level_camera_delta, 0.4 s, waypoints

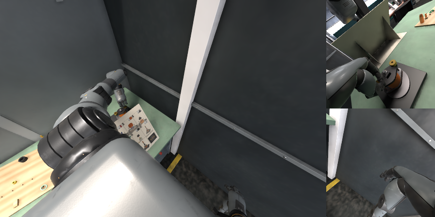R 309 708 -18, 0 100 1, 64 -1 77, 96, tips 17 -13 122, 29 106 123, 6 107 125, -18 107 121. L -308 643 530, 2 100 -5, -46 6 89, 0, tips 14 -39 122, 23 -43 119, 6 -45 63, -14 -43 56. Base. Head 40 52. Camera 1543, 0 78 62, 100 0 0

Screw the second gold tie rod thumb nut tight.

R501501499500500500500t500500500i500500500m500500500r500500500 L503499499500500500500t503479488i499509492m500500501r500500500
